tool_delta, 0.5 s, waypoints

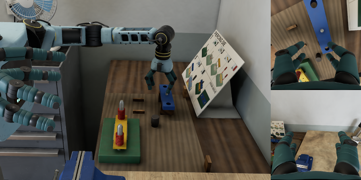R -115 204 372, 94 29 17, 16 4 -99, 112, tips 19 -66 131, 19 66 131, -19 66 131, -19 -66 131. L 122 568 1059, 1 100 3, 94 0 -35, 59, tips 19 38 131, 19 -38 131, -19 -38 131, -19 38 131. Base. Camera 704, 2 48 87, 100 -3 0

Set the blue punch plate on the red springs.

R500500500 L547520516501496459501t500500500i500500500m500500500r500500500 B500500500
